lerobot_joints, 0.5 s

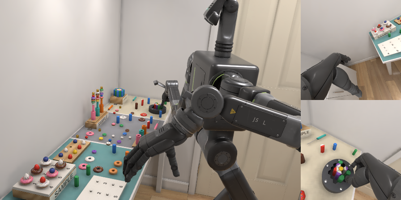R joints 6 11 84 101 -8 -68 25, 87 -726 856, 21 -16 -96, -29 -95 10, 11, tips 15 29 125, 15 65 126, 7 43 69, -10 41 63, -22 40 56. L joints 94 116 -79 133 87 -67 19, 276 439 1113, 0 0 -100, -100 0 0, 96, tips 15 12 123, 21 -106 124, 4 -106 125, -13 -107 122, -28 -104 102. Torso joints 367. Base. Camera 353 1010 1503, -10 -94 -33, -99 8 7
{"right_j1.pos": 5.8, "right_j2.pos": 11.0, "right_j3.pos": 84.4, "right_j4.pos": 101.0, "right_j5.pos": -8.0, "right_j6.pos": -67.8, "right_j7.pos": 24.6, "right_grip.pos": 11, "right_thumb_x.pos": 15.2, "right_thumb_y.pos": 28.6, "right_thumb_z.pos": 124.7, "right_index_x.pos": 14.9, "right_index_y.pos": 64.9, "right_index_z.pos": 125.8, "right_middle_x.pos": 6.8, "right_middle_y.pos": 43.3, "right_middle_z.pos": 68.6, "right_ring_x.pos": -9.7, "right_ring_y.pos": 40.8, "right_ring_z.pos": 62.6, "right_little_x.pos": -21.6, "right_little_y.pos": 39.6, "right_little_z.pos": 56.4, "left_j1.pos": 94.4, "left_j2.pos": 115.7, "left_j3.pos": -79.4, "left_j4.pos": 133.1, "left_j5.pos": 86.8, "left_j6.pos": -66.7, "left_j7.pos": 19.4, "left_grip.pos": 100, "left_thumb_x.pos": 15.0, "left_thumb_y.pos": 12.0, "left_thumb_z.pos": 123.1, "left_index_x.pos": 21.1, "left_index_y.pos": -105.7, "left_index_z.pos": 124.2, "left_middle_x.pos": 4.0, "left_middle_y.pos": -106.2, "left_middle_z.pos": 125.3, "left_ring_x.pos": -12.6, "left_ring_y.pos": -106.9, "left_ring_z.pos": 121.5, "left_little_x.pos": -28.1, "left_little_y.pos": -104.4, "left_little_z.pos": 102.2, "t1.pos": 367.3, "forward.pos": 0.0, "left.pos": 0.0, "turn_left.pos": 0.0}

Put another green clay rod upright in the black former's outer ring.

{"right_j1.pos": 6.5, "right_j2.pos": 10.4, "right_j3.pos": 82.4, "right_j4.pos": 109.8, "right_j5.pos": -8.3, "right_j6.pos": -76.3, "right_j7.pos": 23.0, "right_grip.pos": 11, "right_thumb_x.pos": 14.9, "right_thumb_y.pos": 28.3, "right_thumb_z.pos": 124.7, "right_index_x.pos": 14.7, "right_index_y.pos": 64.7, "right_index_z.pos": 125.7, "right_middle_x.pos": 5.8, "right_middle_y.pos": 42.9, "right_middle_z.pos": 72.2, "right_ring_x.pos": -9.7, "right_ring_y.pos": 39.9, "right_ring_z.pos": 65.4, "right_little_x.pos": -21.6, "right_little_y.pos": 39.6, "right_little_z.pos": 58.4, "left_j1.pos": 94.4, "left_j2.pos": 115.7, "left_j3.pos": -79.4, "left_j4.pos": 133.1, "left_j5.pos": 86.8, "left_j6.pos": -66.7, "left_j7.pos": 19.3, "left_grip.pos": 100, "left_thumb_x.pos": 15.0, "left_thumb_y.pos": 11.9, "left_thumb_z.pos": 123.1, "left_index_x.pos": 21.1, "left_index_y.pos": -105.6, "left_index_z.pos": 124.2, "left_middle_x.pos": 4.0, "left_middle_y.pos": -106.2, "left_middle_z.pos": 125.3, "left_ring_x.pos": -12.6, "left_ring_y.pos": -106.9, "left_ring_z.pos": 121.5, "left_little_x.pos": -28.2, "left_little_y.pos": -104.3, "left_little_z.pos": 102.2, "t1.pos": 367.3, "forward.pos": 0.0, "left.pos": 0.0, "turn_left.pos": 0.0}
